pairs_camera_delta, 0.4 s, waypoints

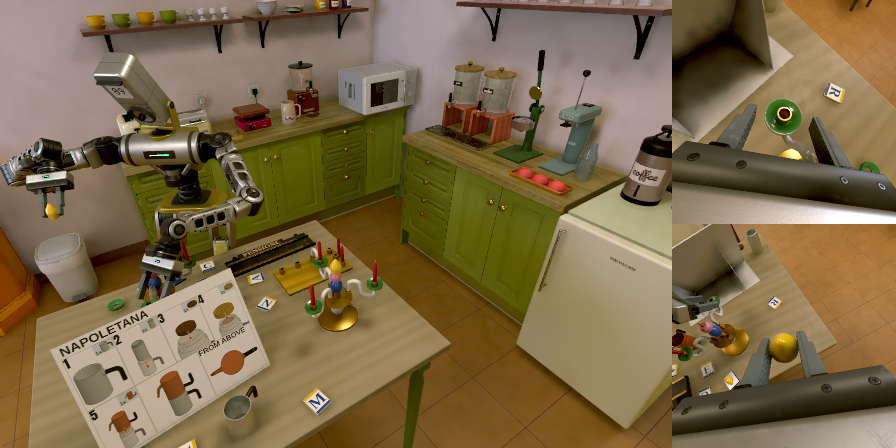R -860 -35 1148, 21 96 -20, -97 17 -19, 32. L -528 213 1084, -24 96 -16, -93 -19 31, 68. Base. Camera 914, -3 -84 -55

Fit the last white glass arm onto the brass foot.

R: position x=+0 y=+0 z=+0 grip=-10 | L: position x=+61 y=-88 z=+22 rotation rx=+0.4 ry=-7.0 rz=-5.4 grip=-33 | base forward=+0 left=+0 turn_left=+0.0
